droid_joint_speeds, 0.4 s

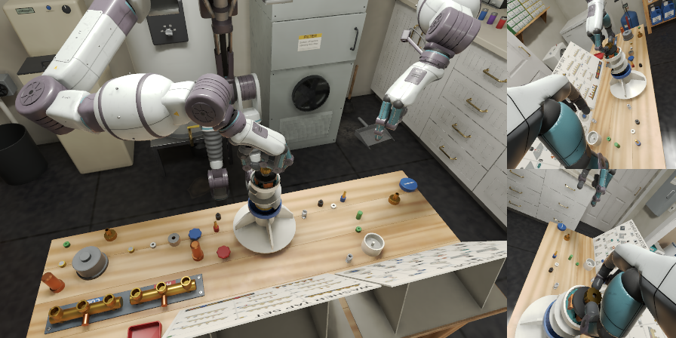R joints 63 40 -63 115 70 -65 -4, 561 7 275, 0 1 -100, 34 94 1, 12, tips 24 35 133, 26 79 135, 9 56 79. L joints 57 81 -54 116 101 -56 -31, 527 360 331, 0 0 -100, -53 85 0, 56, tips 21 -6 153, 21 -110 155, 9 -54 92. Torso joints 566. Camera 1079 -138 835, -68 15 -72, 23 97 -2

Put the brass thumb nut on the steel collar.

[-0.17, -0.09, 0.04, 0.33, -1.14, -0.53, 1.78, 1.00, 0.000, 0.000, 0.000, 0.000, 0.000, 0.000, 0.000, 0.000, 0.000, 0.00, 0.00, 0.00, -0.01, 0.00, 0.00, 0.00, 0.53, 0.000, 0.000, 0.000, 0.000, 0.000, 0.000, 0.000, 0.000, 0.000, 0.000]
